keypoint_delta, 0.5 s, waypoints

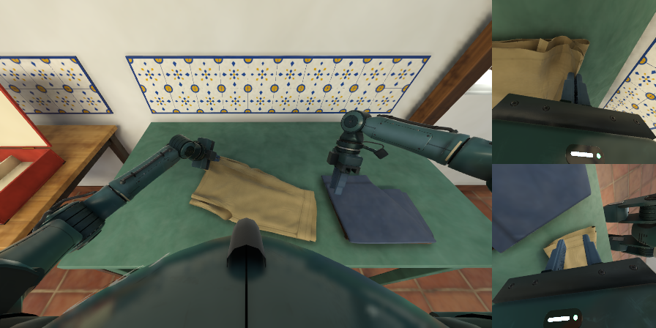R 291 455 306, -10 87 -48, -16 -49 -85, 33. L -126 514 495, 34 78 52, 22 -60 77, 3. Base. Head 0 48. Camera 1381, 0 74 67, 100 0 0

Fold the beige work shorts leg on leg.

R500500500 L498526510500496504503491512 B500500500
